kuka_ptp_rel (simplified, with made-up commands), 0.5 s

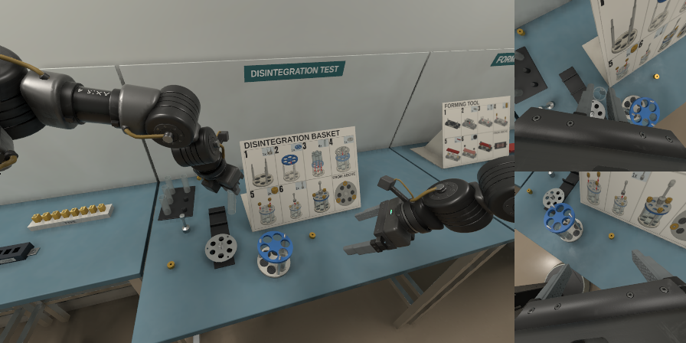R joints 97 58 -98 125 -49 0 -85, 495 -210 146, 28 55 -79, 89 -46 0, 110. L joints 115 25 -111 111 -59 -7 -29, 582 119 190, 43 -20 -88, -42 -91 -1, 24. Torso joints 753. Base. Camera 137 8 584, 80 7 -59, 9 -100 0

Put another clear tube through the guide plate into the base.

R: PTP_REL {A1 0.00, A2 -0.07, A3 0.00, A4 -0.03, A5 -0.01, A6 -0.02, A7 0.04}
L: PTP_REL {A1 0.47, A2 -14.71, A3 4.86, A4 -0.05, A5 -4.73, A6 3.19, A7 13.34}
L: GRIP(0.1)
